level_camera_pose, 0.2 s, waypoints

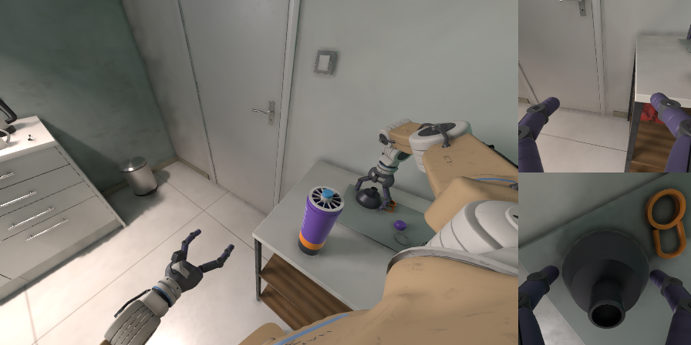R 469 547 506, 0 100 0, 43 0 -90, 103, tips 0 -60 146, 0 60 147. L -140 490 275, 40 24 88, 91 0 -42, 103, tips 0 60 147, 0 -60 147. Base. Head -33 39. Camera 576, 0 63 78, 100 0 0
R617637376500600500543500410103t500500500i500500500 L465623319540524588591500458103t500500500i500500500 B500500500 E500500

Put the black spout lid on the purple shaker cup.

R617637376500600500543500410077t500509500i500489500 E502500
